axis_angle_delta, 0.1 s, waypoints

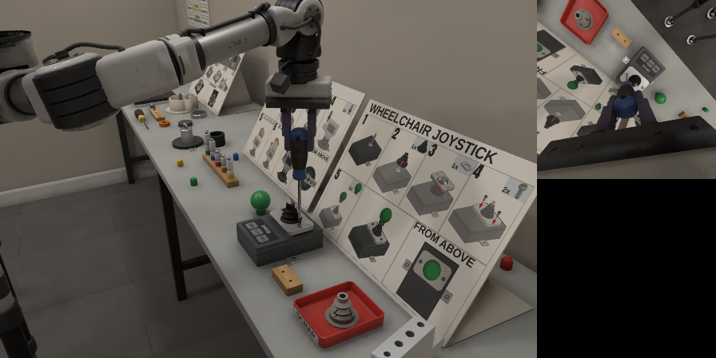R 654 -367 236, 0 1 -100, -70 71 0, 31. Base. Camera 172 -988 541, 50 75 -43, 82 -57 -4

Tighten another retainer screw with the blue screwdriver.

position: 0.2 0.1 0.0; rotation: -0.01 -0.01 1.00 49.9; gripper: 2.2
base: 0.0 0.0 0.0
